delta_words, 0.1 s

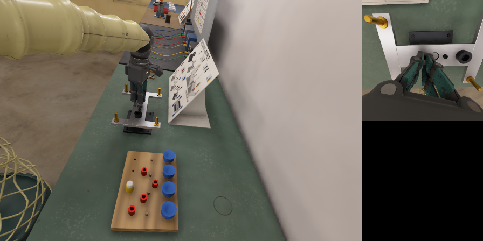R -99 434 647, -1 100 -1, -27 -1 -96, 8. Camera 1390, 11 62 77, 99 -17 0

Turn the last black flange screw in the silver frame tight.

R right 3 down 1 away 5 cw 27 close 8
